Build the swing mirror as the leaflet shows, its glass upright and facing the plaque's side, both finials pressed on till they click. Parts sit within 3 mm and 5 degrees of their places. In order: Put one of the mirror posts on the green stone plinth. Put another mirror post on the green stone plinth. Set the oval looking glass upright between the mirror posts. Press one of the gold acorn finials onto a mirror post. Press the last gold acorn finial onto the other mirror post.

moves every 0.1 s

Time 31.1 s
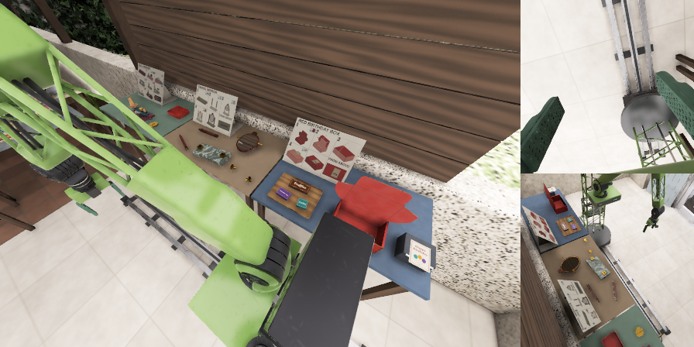C549 R334668344500600500556500583104e392507323

hold
B499500496
B496500486
B491500473
B486500460
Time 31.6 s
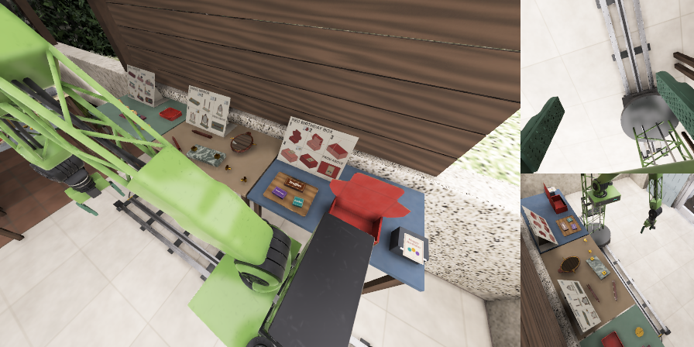C549 R334668344500600500556500583104e391507322

B482499449
B480498440
B477498433
B476496428
B475494426
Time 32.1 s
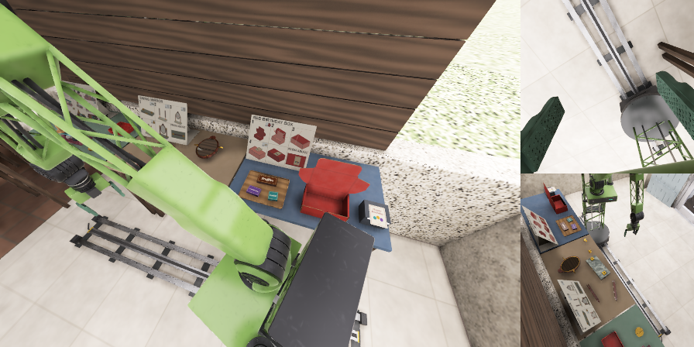C549 R334668344500600500556500583104e392507323

B476493426
B478492430
B480492436
B483492444
B486492454
